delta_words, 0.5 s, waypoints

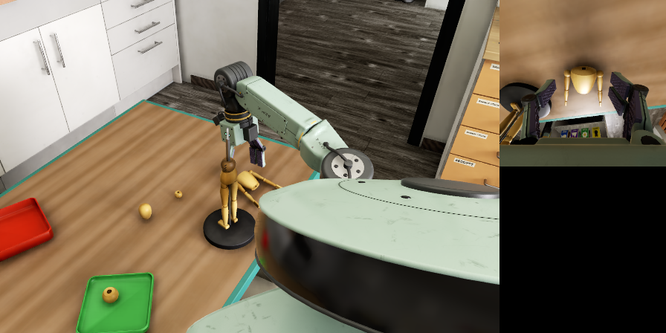R -5 692 864, 11 99 -12, 67 2 74, 90. Base. Camera 741, 1 62 78, 100 -1 0

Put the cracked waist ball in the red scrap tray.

R left 35 up 173 near 101 tipaway 15 cw 12 tipleft 10 close 38 B500500500
